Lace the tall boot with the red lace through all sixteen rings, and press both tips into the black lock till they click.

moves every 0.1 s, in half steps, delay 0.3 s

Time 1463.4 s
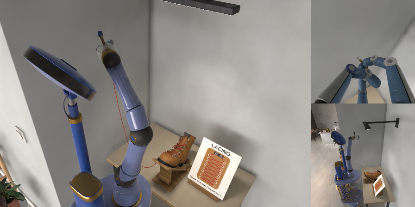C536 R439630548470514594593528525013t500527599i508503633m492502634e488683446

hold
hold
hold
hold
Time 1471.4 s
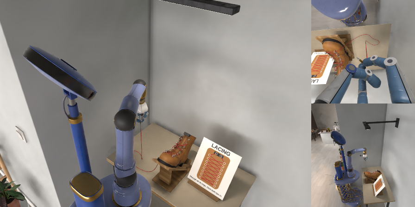C536 R481747544500600500471500596013t500527599i508503633m492502634e469679464

R497522501
R498520499
R498516499
R498512499
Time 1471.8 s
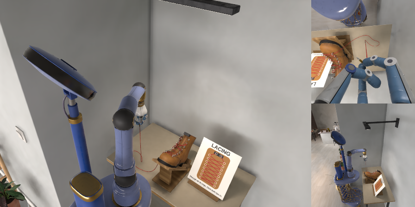C536 R480753544500600500471500596013t500527599i508503633m492502634e468679465

R500508500
R500506500
hold
hold
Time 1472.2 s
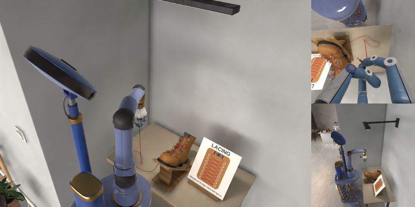C536 R480755544500600500471500596013t500527599i508503633m492502634e468679465

hold
R516514498498486505500
R534532498493472510500
R551548499488458517500
R562558499487450520500
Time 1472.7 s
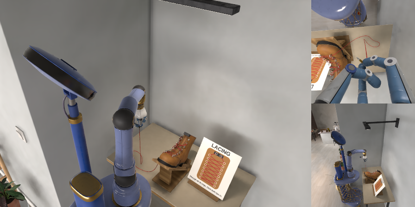C536 R480756544499600500470500595013t500527599i508503633m492502634e468679466

R566562499487446520500
R566560495487448520500
R569556483480460524500
R576550473474474528500
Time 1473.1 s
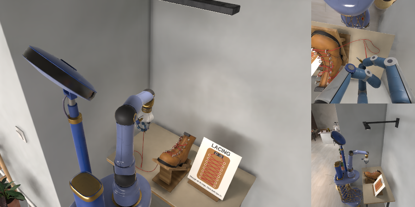C536 R491767543488599489441502581013t500527599i508503633m492502634e471682480

R577544465471488526500
R576536457471496524500
R565526457482500516500
R557518460
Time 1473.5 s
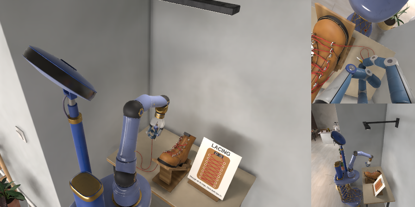C536 R506778539475592469422500563013t500527599i508503633m492502634e481690498

R550510461
R550508463
R551510470502498495500
R553512480506498492500e512504499
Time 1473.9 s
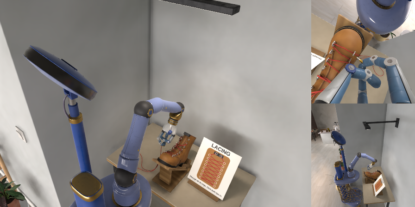C536 R521783529466585460422499563013t500527599i508503633m492502634e490695503

R553514489511500490500e509504500
R556518492514500489500
R555518481
R551518470504500495500
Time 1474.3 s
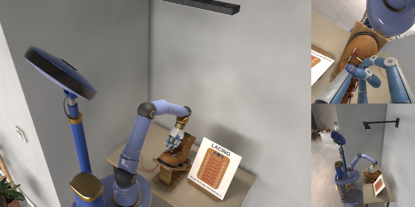C536 R531785524470587462422500562013t500527599i508503633m492502634e493696502

R547524464512500488500
R541530457525500478500
R537536453536500473500
R536538448541500468500
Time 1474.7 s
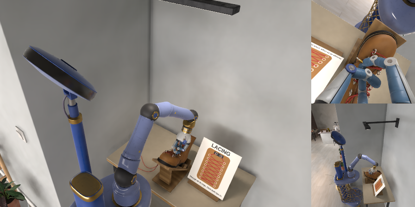C536 R542790520474591468422500563013t500527599i508503633m492502634e497696500

R544534445533500471500
R551528440522500479500
R563524434514500489500
R571518429
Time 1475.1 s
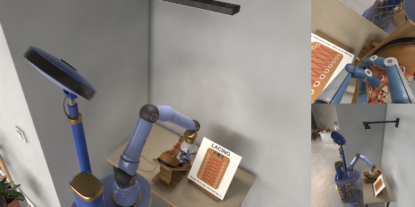C536 R551798510493599492422499563013t500527599i508503633m492502634e495689488

R572516427
R571516429e552524497
R571516429
R570514433
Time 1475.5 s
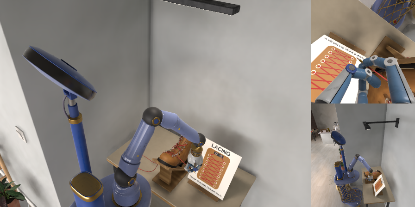C536 R567803494499600500422499562013t500527599i508503633m492502634e504692483

R555512446
R540508461
R520504480
R507500494
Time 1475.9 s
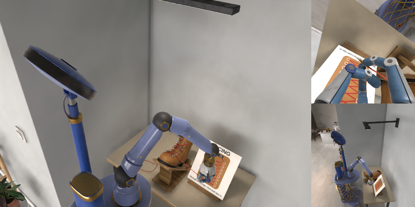C536 R580806482499600500422499562013t500527599i508503633m492502634e515698481

hold
hold
hold
hold
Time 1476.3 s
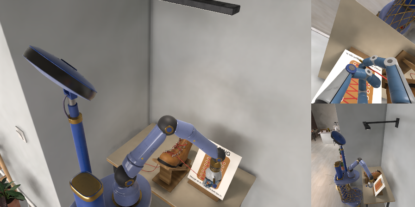C536 R584807478500600500422500562013t500527599i508503633m492502634e517699480

hold
R485486515497500501500
R468470532494500504500
R455454548490500507500
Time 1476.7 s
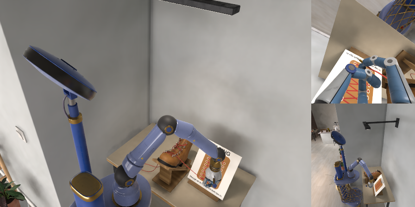C536 R584807478500600500422500562013t500527599i508503633m492502634e517699480

R449448556490500508500
R442444561489500510500
R441444563489500510500
R442444561489500510500
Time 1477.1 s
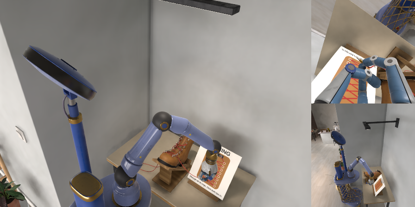C536 R575798487496600495422500562013t500527599i508503633m492502634e508694484

R441444563489500510500
R437456566485500513500e471498526
R436474570482500516500e482510540
R435502572478500521500
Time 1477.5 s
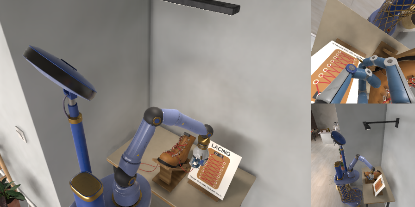C536 R560785501489598485422501562013t500527599i507503633m492502634e498690486

R436522570475500522500
R440528561479500517500
R444522552489500510500
R445514543
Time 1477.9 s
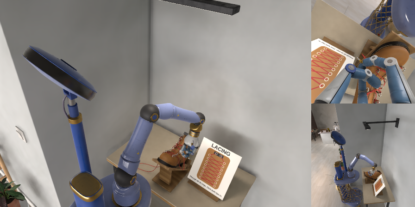C536 R548785514478593472422501562013t500527599i507503633m492502634e497694496

R449510541499500502500
R456508535496498498500
R463506525492496494500
R470502513481488483500
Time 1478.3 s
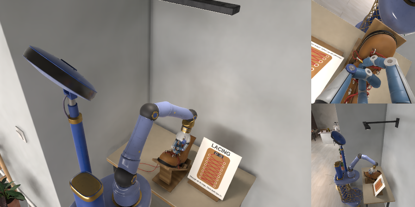C536 R536789524474591466422501562013t500527599i507503633m492502634e494696502

R478502505475480473500
R487506501479484478500
R494510495488490488500
R499508493494496495500
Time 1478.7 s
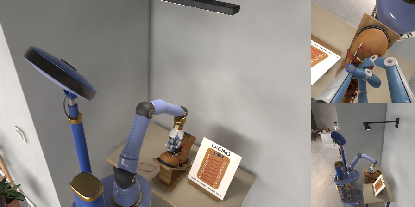C536 R530790527491587452417520553013t500527599i507503633m492502634e487696505

hold
hold
hold
hold
